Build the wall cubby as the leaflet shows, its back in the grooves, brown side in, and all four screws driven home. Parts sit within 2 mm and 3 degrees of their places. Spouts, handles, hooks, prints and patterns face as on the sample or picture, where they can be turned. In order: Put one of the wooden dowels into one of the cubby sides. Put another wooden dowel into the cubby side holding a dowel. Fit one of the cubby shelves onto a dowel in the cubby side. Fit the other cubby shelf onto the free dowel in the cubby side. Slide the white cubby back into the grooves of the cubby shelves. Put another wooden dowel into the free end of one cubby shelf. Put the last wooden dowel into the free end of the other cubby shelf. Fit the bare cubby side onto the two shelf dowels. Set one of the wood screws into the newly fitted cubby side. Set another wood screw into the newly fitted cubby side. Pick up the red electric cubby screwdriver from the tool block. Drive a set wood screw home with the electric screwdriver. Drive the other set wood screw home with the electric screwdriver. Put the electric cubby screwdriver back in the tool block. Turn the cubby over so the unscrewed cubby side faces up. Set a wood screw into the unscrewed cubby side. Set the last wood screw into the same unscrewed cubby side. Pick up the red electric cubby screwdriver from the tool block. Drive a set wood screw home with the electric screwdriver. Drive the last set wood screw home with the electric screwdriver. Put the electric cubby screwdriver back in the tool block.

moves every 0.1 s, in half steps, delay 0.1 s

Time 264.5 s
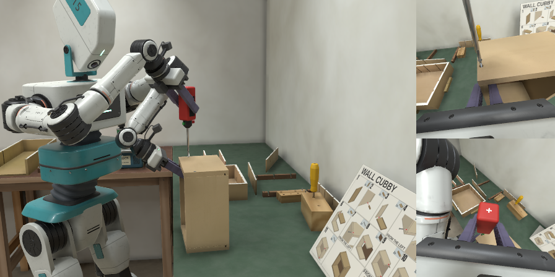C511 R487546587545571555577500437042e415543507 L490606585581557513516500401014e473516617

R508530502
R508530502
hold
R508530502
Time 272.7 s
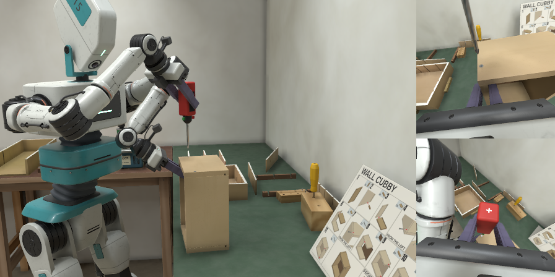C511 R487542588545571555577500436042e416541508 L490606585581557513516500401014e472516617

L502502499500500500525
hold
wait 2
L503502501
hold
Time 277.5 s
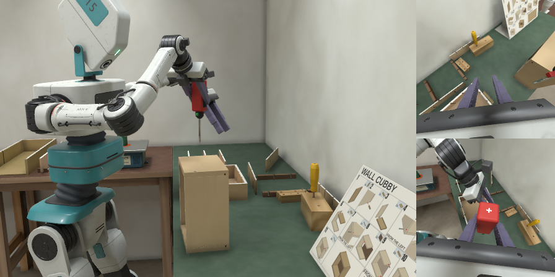C511 R496543618528571565592501460042e450541521 L516574641550582472452500412039e458524731

B509500576
B508501575
B508501572
B508501567
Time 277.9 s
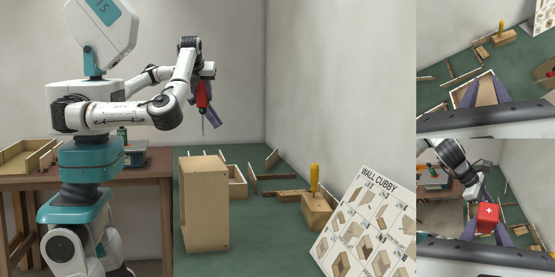C511 R497543644512571570599501483042e475540539 L511574671555582485474500403039e433524745

B507500560
B506500552
B505500543
R501498497 L501500497 B504500532
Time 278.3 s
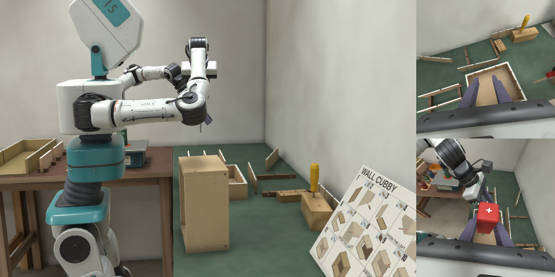C511 R493543665498571571600501502042e491540557 L502574694557582495492500400039e411524752

B502500521
B501500510
R500498496 L501498497
R501498497
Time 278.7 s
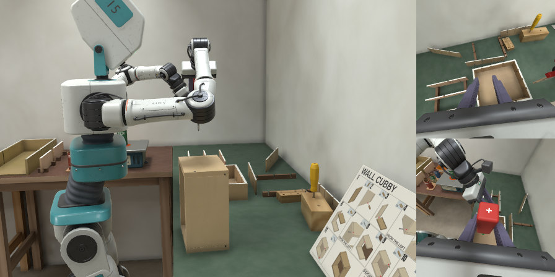C511 R491543672494571570600501509042e496541565 L497574702557582500500500400039e403524753

hold
hold
R522508482500510500500
R547518463500520500500
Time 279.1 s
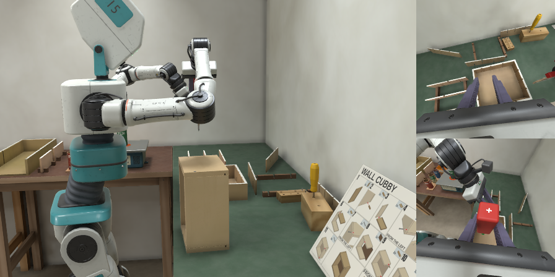C511 R491543672494571570600501509042e496541564 L498574702557582500500500400039e404524753

R566526447500528500500
R575530438500534500500
R583534433500538500500
R587536428500540500500
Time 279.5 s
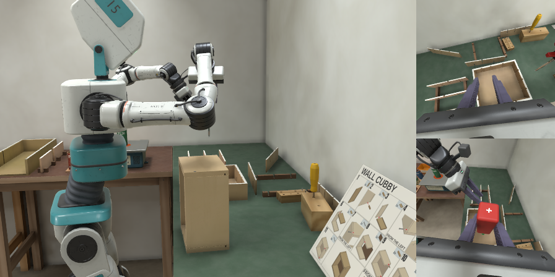C511 R502547663506571571600500492042e495544553 L498574702557582500500500400039e404524753

R591538426498540501500
R589536424498540501500
R588536425500540500500
R588536425499540498500
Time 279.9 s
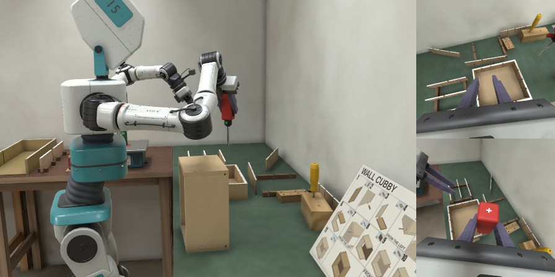C511 R522556647526571565593501462042e492549540 L498574702557582500500500400039e404524753

R588536425499540498500
R588536423500540500500
R587538421500540500500
R586536422499540498500
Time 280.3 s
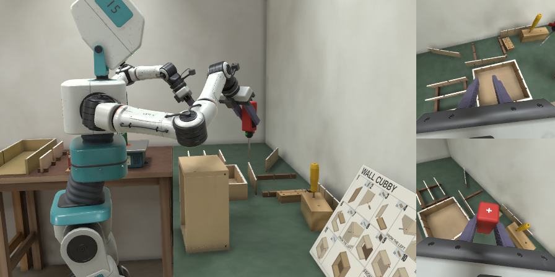C511 R544565629547571553575501433042e489552531 L498574702557582500500500400039e404524753

R584536423499540498500
R586534422500540500500
R586536422500540500500
R584536423499540498500
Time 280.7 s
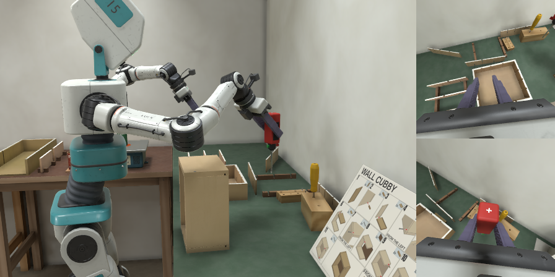C511 R564574612560571536551500414042e487555528 L498574702557582500500500400039e404524753

R582534424499540498500
R579534424500540500500
R574534430500536500500
R568530436499534498500
